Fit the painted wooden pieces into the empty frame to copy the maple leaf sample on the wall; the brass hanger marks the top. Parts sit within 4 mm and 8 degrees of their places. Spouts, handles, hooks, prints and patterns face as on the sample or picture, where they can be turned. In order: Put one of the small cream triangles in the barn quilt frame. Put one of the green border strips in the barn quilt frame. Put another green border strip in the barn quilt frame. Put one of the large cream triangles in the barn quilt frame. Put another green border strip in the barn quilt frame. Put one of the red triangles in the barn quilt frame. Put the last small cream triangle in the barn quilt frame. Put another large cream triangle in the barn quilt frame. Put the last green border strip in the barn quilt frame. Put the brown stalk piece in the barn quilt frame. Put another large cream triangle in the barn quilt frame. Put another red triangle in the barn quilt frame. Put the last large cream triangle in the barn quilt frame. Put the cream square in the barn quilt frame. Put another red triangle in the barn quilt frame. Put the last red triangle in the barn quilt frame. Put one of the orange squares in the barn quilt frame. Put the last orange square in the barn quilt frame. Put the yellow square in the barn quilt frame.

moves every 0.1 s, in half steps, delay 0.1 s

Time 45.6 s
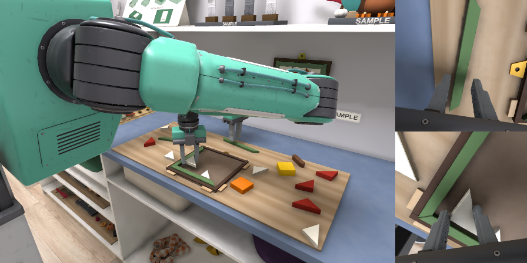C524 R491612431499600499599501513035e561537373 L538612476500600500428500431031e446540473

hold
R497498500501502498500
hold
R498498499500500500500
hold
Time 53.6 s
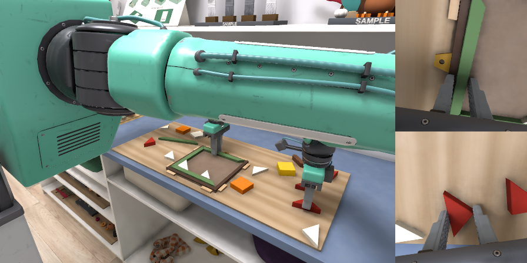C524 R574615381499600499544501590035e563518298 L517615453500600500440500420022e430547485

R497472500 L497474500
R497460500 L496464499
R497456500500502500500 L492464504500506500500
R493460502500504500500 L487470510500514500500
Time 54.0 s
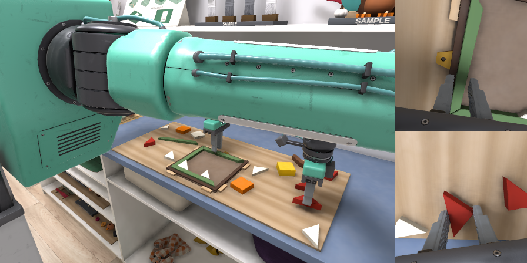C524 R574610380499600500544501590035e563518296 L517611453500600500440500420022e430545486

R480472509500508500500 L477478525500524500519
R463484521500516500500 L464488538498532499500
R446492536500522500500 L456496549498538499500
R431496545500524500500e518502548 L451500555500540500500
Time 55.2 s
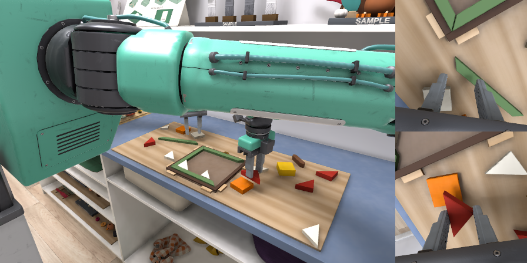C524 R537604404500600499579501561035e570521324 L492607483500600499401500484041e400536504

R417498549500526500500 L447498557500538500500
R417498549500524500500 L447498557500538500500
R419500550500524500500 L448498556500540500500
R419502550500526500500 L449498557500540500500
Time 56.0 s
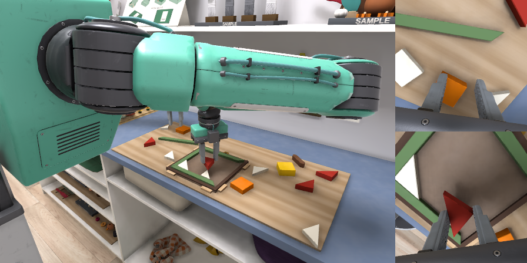C524 R504606425499600500596501528035e566530362 L471607507501600499408501539041e378532509

R447514532500522500500 L452512551500538500500
R463512521502516501500 L457516545500538500500
R478508511502512501500 L467516535501534498500
L478514524502528501500
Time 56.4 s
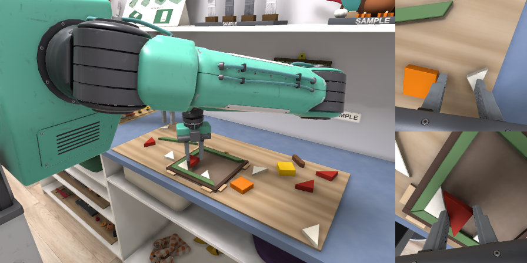C524 R494609431499600499599501515035e563534370 L462610517501600499420501561041e372532509

R498500499 L487508513502518501500
hold
hold
hold
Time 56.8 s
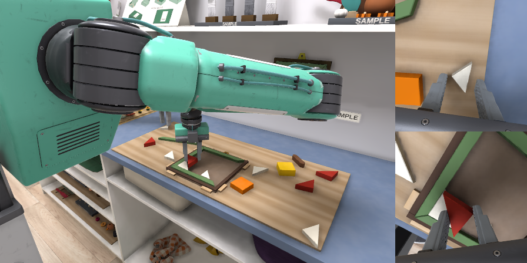C524 R493609432499600500599501512035e562535371 L459612521500600499430501571041e369532509

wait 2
R502498497 L502498497
hold
R501500496
hold
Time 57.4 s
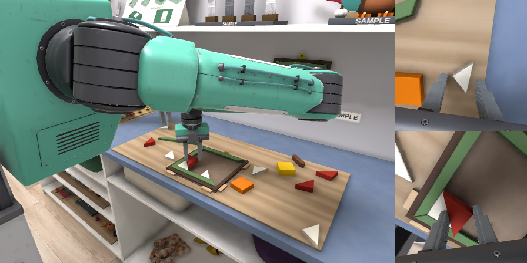C524 R494609431499600500599501512035e562535371 L460612521500600500430500571041e370532509

hold
L500502497
R500502497 L500510497
R500508497 L498518499
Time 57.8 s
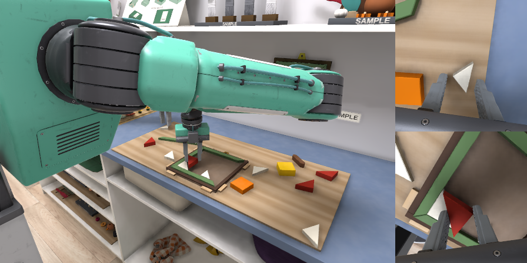C524 R494609431499600500599501512035e562535370 L460612521500600500430500571041e370532509

R500512497 L498520499
R497514498 L500518497
R496512499 L500514497
R496508499 L498508499
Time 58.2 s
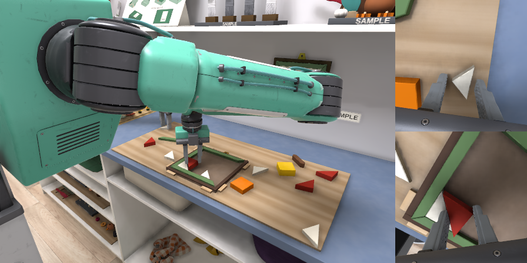C524 R494612431499600500599501512035e562536370 L460616521500600499430500571041e371534509

R496504499
R497502498
hold
R500500497500500500510 L500498497500500500476
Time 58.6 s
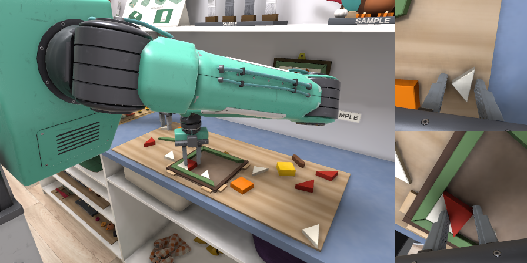C524 R493613431499600500599501512035e561537371 L459618521500600500430500571041e371535509

R500500497500500500506
hold
hold
L500496500
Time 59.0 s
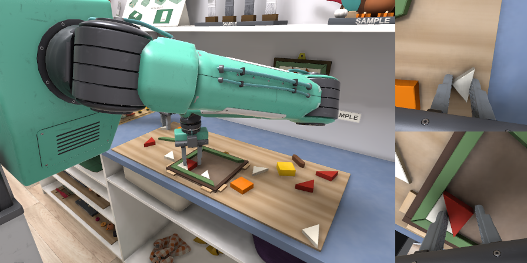C524 R493613431499600500599501513041e561537371 L460618521500600499430501571026e371535509

R498492499 L500490500
R498482499 L500480497
R500472497 L500466497
R501468496e504478501 L500456497
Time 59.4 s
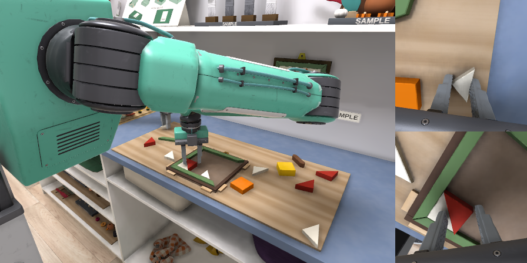C524 R493610431499600500599501512041e562536371 L460614521500600500430501571026e370533509

R510472487500504500500 L501456496
R521480473500508500500 L504464488500496500500
R542488454500512500500 L512478472500490500500
R557494438500514500509 L523490452500486500500
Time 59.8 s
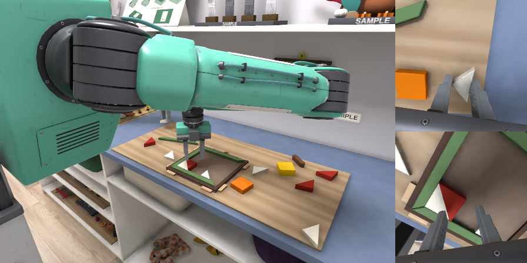C524 R498606426499600500600501508041e565532364 L461607518500600499427501569026e370530510

R570500425500516500500 L536498432500482500500
R575500419500516500500e523478385 L544498420500480500500
R578500419500516500500 L546498414500480500500
R576498420500514500500 L544498412500480500500
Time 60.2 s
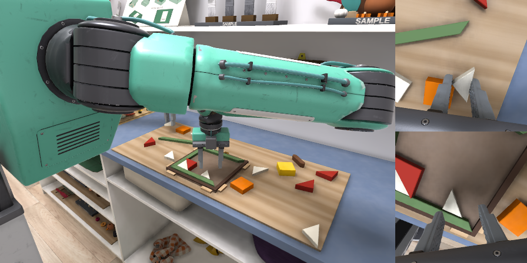C524 R511606413499600500600501498050e569530346 L468607505500600499420501560026e375532509

R576500417498516499500 L545500411500480500500
R576498417498516499500 L545500411500480500500
R576498420500516500500 L544500412500480500500
R576498420500516500500 L544498412500480500500
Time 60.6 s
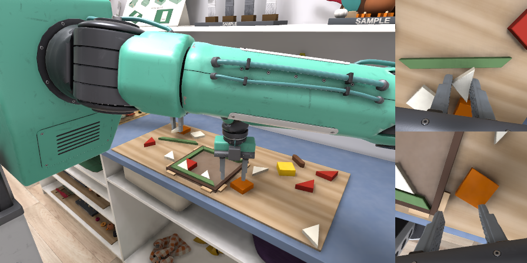C524 R529606394499600500599501485050e568524314 L479607485500600500411500546026e389535507

R576498420500516500500 L544498412500480500500
R575498419498516499500 L544498412501480498500
R575500419498516499500 L544500412501480498500
R574504421500516500500 L544498412498480499500
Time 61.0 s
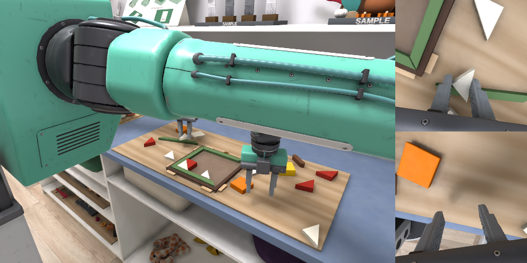C524 R543606379499600500597501475050e563520296 L487607469500600500406500534026e400538504

R574508423500516500500 L545498415498480499500
R572514422498516499500 L545498415500478500500
R565518432498514499500 L543500414500480500500
R556518440500514500500 L544500412501480498500
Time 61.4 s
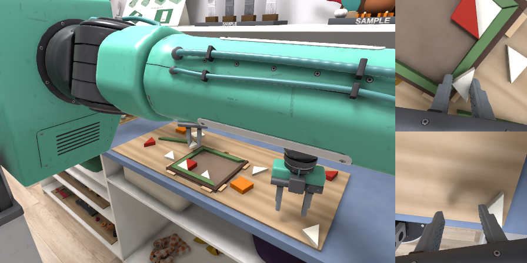C524 R559609363499600499593501464050e554516280 L497607451500600500402500519026e414541497

R539516457501512498500 L545500415501480498500
R525512472501510498500 L544502412498480499500
R511506486 L543506414498480499500
R501500496498502499500 L542510418501480498500
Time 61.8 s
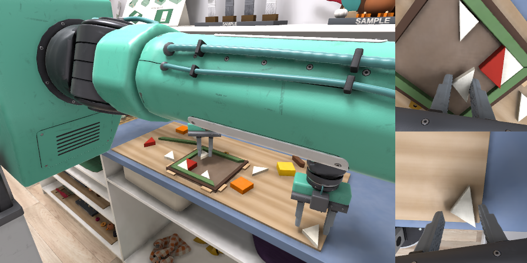C524 R567612355499600500590501457050e550513274 L508608431500600499400500503026e431545484

L538514423501480498500
L532514434498480499500
L523512452498484499500
L514508470500488500500
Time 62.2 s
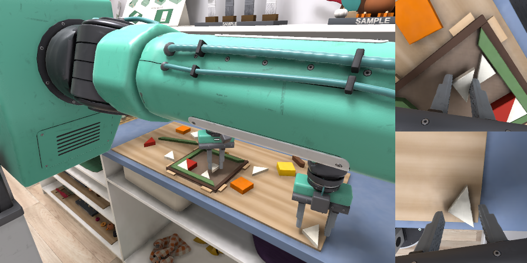C524 R567613355499600500590501457050e550514275 L515611418500600499400500491026e440548476

L504506485
hold
L498498499
hold
R498498499
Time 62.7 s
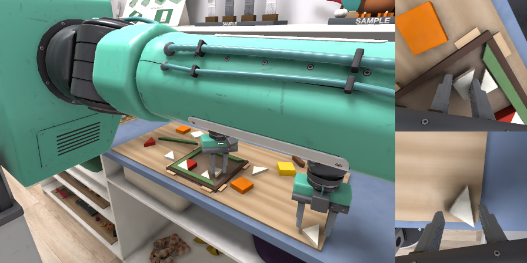C524 R567612355499600500590501457050e550514275 L516612415500600500401500487026e442549472

hold
L496498502
hold
L494498501
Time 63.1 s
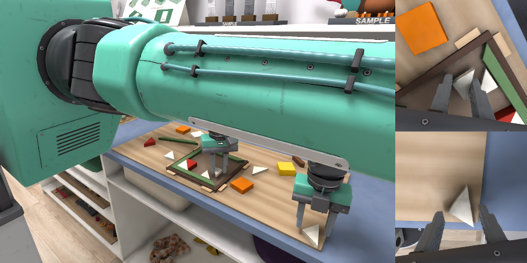C524 R567613355499600500590501457050e550514275 L516612415500600500401500487026e442549472

hold
L497498500
hold
R497500500 L497500500
R495504503 L497502500
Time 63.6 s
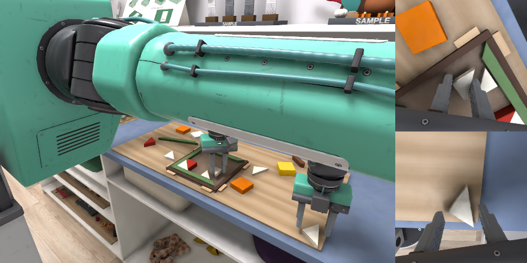C524 R567613355499600500590501457050e550514275 L516612415500600500401500487026e442549472

R493510502 L497506500
R494516501 L499510502
R498516499 L497512500
R500512500 L498512499
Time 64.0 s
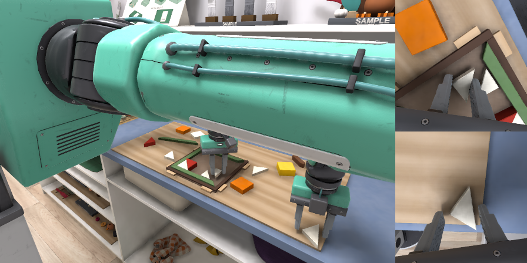C524 R566615355499600500590501457050e551514276 L516613416500600499401500487026e442549472

R497508500 L497510500
L497508500
hold
hold
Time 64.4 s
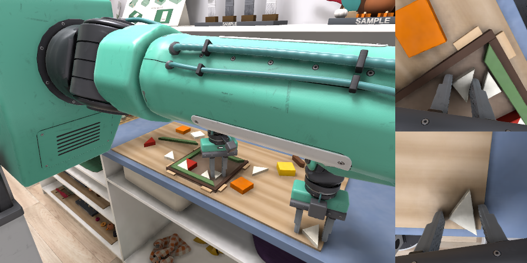C524 R567617355499600500590501457050e552515277 L516616415500600499401500487026e442550472

R497498500500500500476 L498500499501500498510
L498500499501500498506
hold
L497500500500500500500
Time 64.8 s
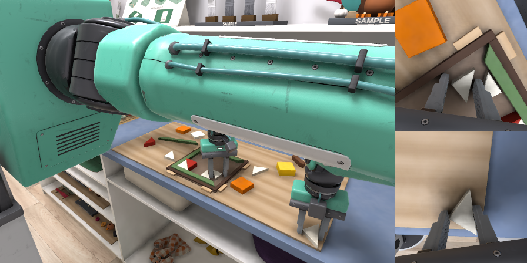C524 R566617356499600500590501457035e552515277 L516616415501600500401501487032e442551472

R498492499 L497494500
R498484499 L496486502
R496472502 L496472502
R493462505500498500500 L497462500
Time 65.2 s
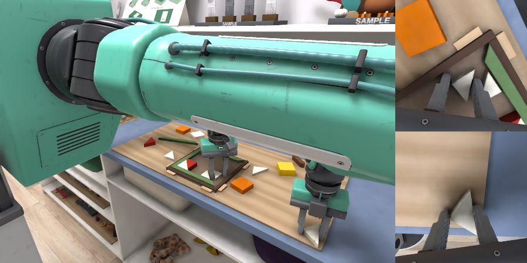C524 R567616355499600500590501457035e552514276 L516615416500600500401500487032e442550472

R485458516500496500500 L492458507500496500500
R471460533500492500500 L485464519500486500500
R455470553500488500500 L473474540500476500500
R444484568500486500500 L461486561500468500500
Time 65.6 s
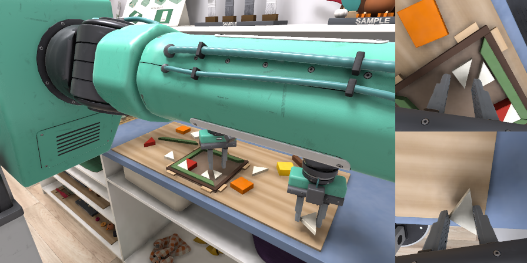C524 R563608360499600500592501460035e553514277 L514607418501600500402500481032e439546477

R439494574500486500500e541520561 L452494579500464500500
R436498577500486500500e544518573 L445498589500462500500
R437498575500486500500e542518579 L443500590500462500500
R437498575500486500500e539520585 L442500592500460500500
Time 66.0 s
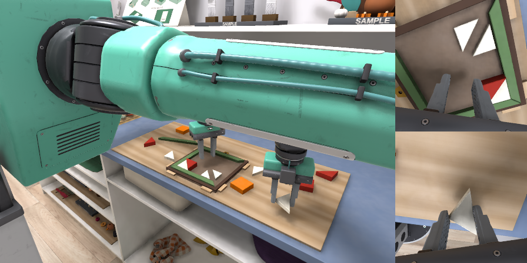C524 R551607376499600499595501470035e561518292 L505606435500600500410500456032e425547489

R436498577502486501500e536518593 L444498593500460500500
R436498577502486501500 L442498592500462500500
R437498575500486500500 L442498592500462500500
R437498575500486500500 L442500592500462500500
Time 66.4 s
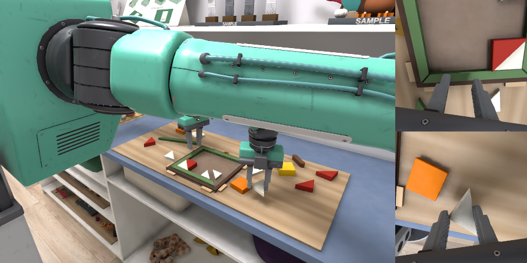C524 R539607390499600500598501478035e566521306 L495606452501600500424500435032e412547496

R437498575500486500500 L444506593500462500500
R436498574501486498500 L445510589500462500500
R435498576501486498500e507514610 L448512584500462500500
R436498577502486501500 L452516577502462501500
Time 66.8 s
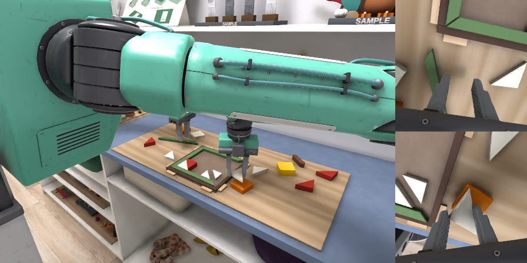C524 R525607407499600499599501490035e570527333 L482608474501600499447500415032e391547503

R438498578502488501500 L461516561502466501500
R437500575500488500500 L472514542500474500500
R436502574500486500500 L484508523500484500500
R439506574500486500500e476512604
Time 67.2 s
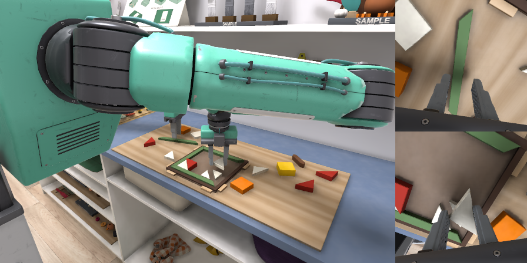C524 R512607424499600499600501499035e568530355 L475611485500600499467500405032e384547504

R442508569501486498500
R449508561503486500500
R459510549502488501500
R471508533500492500500
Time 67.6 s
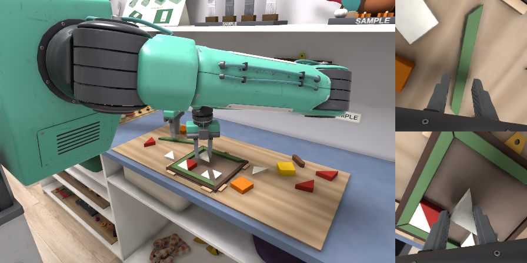C524 R501609437499600500600501509035e562533372 L475612486500600500469500405032e384547504

R483506518500494500500
R492502507
hold
hold
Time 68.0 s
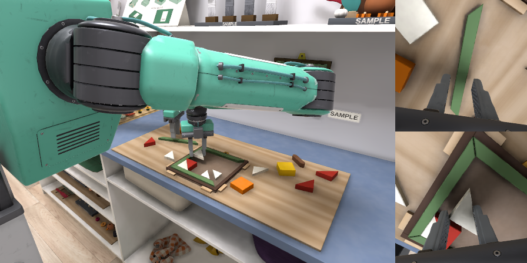C524 R498610441499600499599501513035e560534375 L475612486500600500469500405032e384547504

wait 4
L500498497
hold
hold
hold
R500502497 L501504498
R501508496 L501510498
R502518497 L500516497
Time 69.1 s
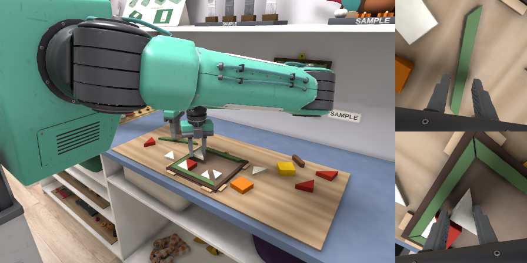C524 R498611441499600499599501513035e560534375 L475612486500600500469500405032e384547504

R501524498 L498518499
R498522499 L498516499
R498514499 L498510499
R498506499 L498506499
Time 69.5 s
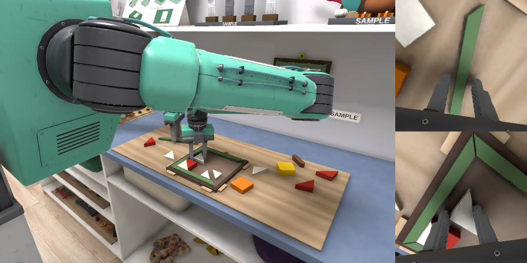C524 R498615441499600499599501513035e560537375 L475616486500600500469500405032e384549503

R498502499
hold
R498500499500500500510 L500498500500500500476
R498500499500500500505
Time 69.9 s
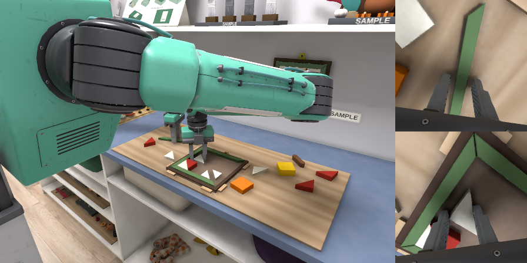C524 R498616441499600499599501513035e560537375 L475617485500600500469500405032e384550503

hold
hold
R498496499500500503500
R500490497499500514500
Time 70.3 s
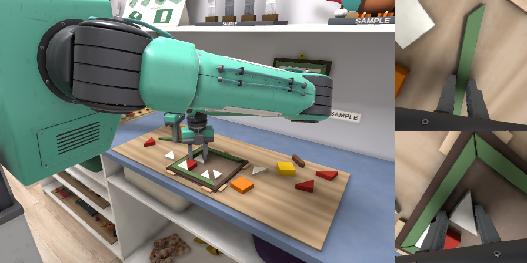C524 R498616441499600499599501513040e560537375 L475617486500600500469500405016e384550503

R500486497496500530500
R501488498496500537500
R501490498496500540500 L500498497
R497492498497500533500
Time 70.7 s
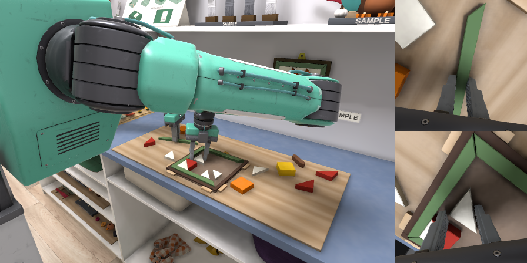C524 R498614441482598497597519512040e562538369 L475617486500600500469500405016e384550503

R494494498497500526500e502510484
R486496499499500514500
R481498498
R475498496
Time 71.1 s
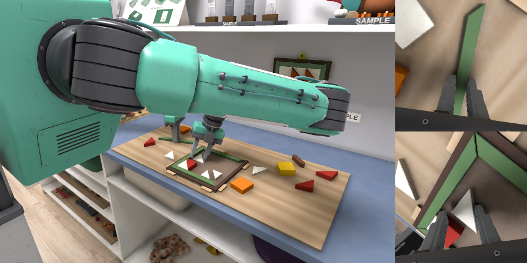C524 R497613441463593495592537512040e563540365 L475617486500600500469500405016e384550503

R475498496500500500500
R480498497
R485500496
R491500498
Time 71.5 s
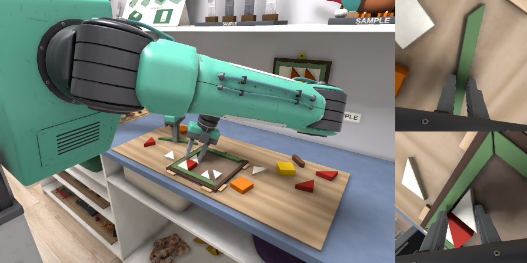C524 R493613440463593495592537512040e562541366 L475617486500600500469500405016e384550503

R496498499
R500490500
R501482498 L498496499
R501474498500500497500 L498490499
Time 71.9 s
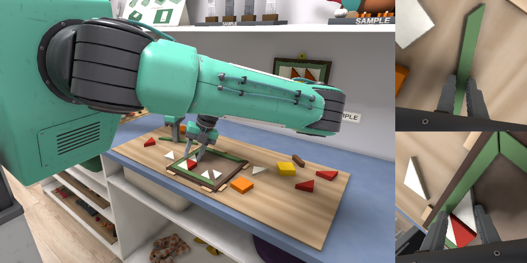C524 R492612440463593495592537512040e562541366 L475617486500600500469500405016e384550503

R501468498501500493500 L498480499
R501470498502500484500 L498466499
R507480498503500477500 L498456499
R527488498503498474500 L501456496500498500500
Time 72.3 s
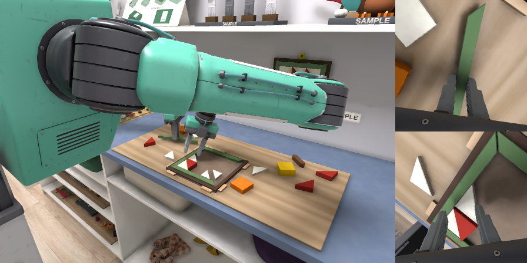C524 R493607440470595496595530512040e563536368 L475612486500600500469500405016e384547504

R552494498503498474491e507470501 L503466490500494500500
R579498497503498474500e512470484 L516480474500484500500
R596500495504500475500e513470477 L528490458500474500500
R606498495503500477500e514476470 L542496441500466500500
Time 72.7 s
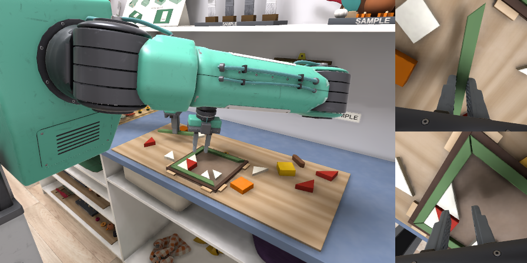C524 R502606440486599498598514514031e564532368 L476606484500600500474500404016e386546504

R609496495502498481500e514480463 L549498429500464500500
R608498496e514486460 L553500424501464498500e571528469
R606498495501498496500e512486459 L553500424501466498500
R608498496 L551498423500464500500
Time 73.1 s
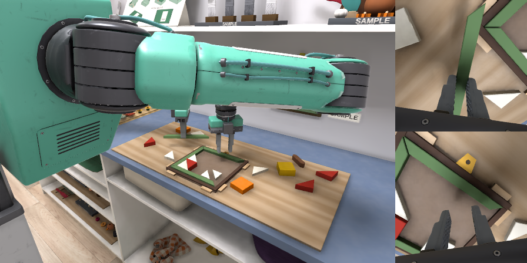C524 R525606439498600499599502515031e567527360 L486606470500600500498500400016e398550500

R608496496501498498500 L552496422500464500500
R606498495 L551500423500464500500
R606498495500498500500 L553500424501464498500
R606498495498498499500 L553498424501464498500
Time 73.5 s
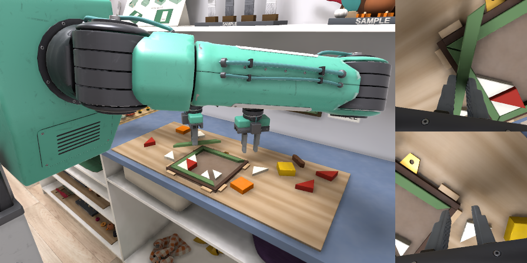C524 R551606439499600500599501516031e569525350 L499606452500600500527500404016e416555490

R605500497e501496496 L551498426501466498500
R607502498501498498500e500496503 L550500425500464500500
R601506499501498498500 L550502425498464499500
R592508497 L550504425500464497500
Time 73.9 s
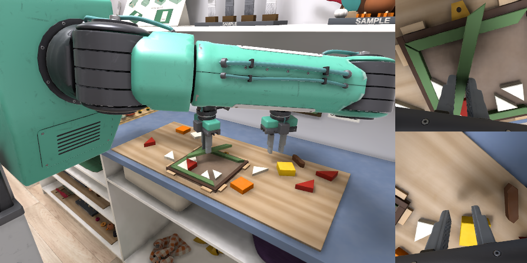C524 R570607438499600499598502517031e570525349 L509606439500600500548500412016e426557482

R579510497 L550506427501466498500
R557508499501498498500 L545508434500466500500
R534508499 L538508443500466500500
R514504498 L525508459501472498500
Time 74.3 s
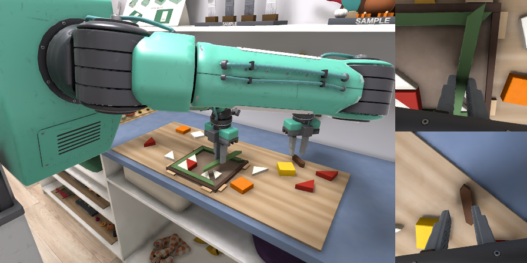C524 R588609438498600500598502518031e569526350 L520608424500600500569500427016e438560469

R503498500 L516504474501480498500
L506502487498490499500
hold
hold
